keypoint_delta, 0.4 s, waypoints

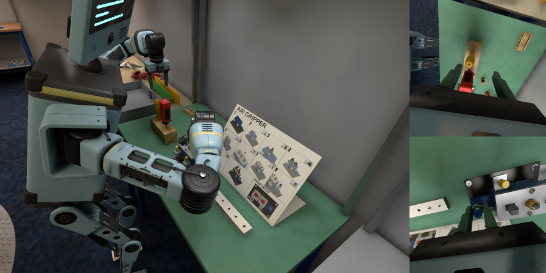R 10 637 693, -2 100 -1, -55 0 84, 24. L -216 463 1074, 0 100 0, 84 0 54, 69. Base. Camera 1578, 2 58 81, 100 -3 0

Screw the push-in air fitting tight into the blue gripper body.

R501516500487499520513499481 L500500500500500500500500500 B500500500
